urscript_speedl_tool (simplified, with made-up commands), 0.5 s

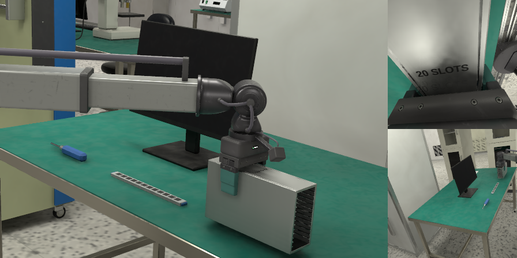R 124 445 1230, 0 100 0, -72 0 -70, 68. Base. Camera 552, 1 26 97, 100 -5 0

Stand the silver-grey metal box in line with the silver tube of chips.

speedl(in_tool([0.001, 0.000, 0.024, 0.00, -0.01, 0.00]), a=5)
rq_move(98)
set_base([0.000, 0.000, 0.000])
